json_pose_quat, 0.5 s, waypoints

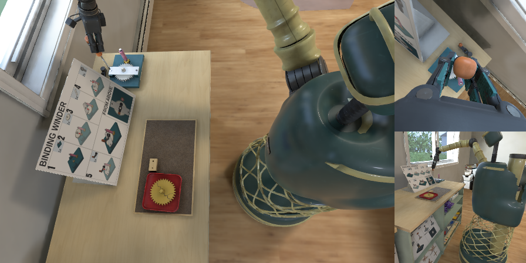R 881 -395 965, 29 12 -95, 41 -91 1, 31. Base. Camera 395 270 1668, 8 -37 -93, -100 -2 -8
{"arm": {"position": [0.881, -0.395, 0.965], "rotation": [0.026, -0.965, -0.210, -0.155], "gripper": 0.031}, "base": [0.000, 0.000, 0.000]}

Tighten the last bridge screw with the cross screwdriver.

{"arm": {"position": [0.886, -0.401, 0.964], "rotation": [0.096, -0.753, -0.639, -0.124], "gripper": 0.023}}
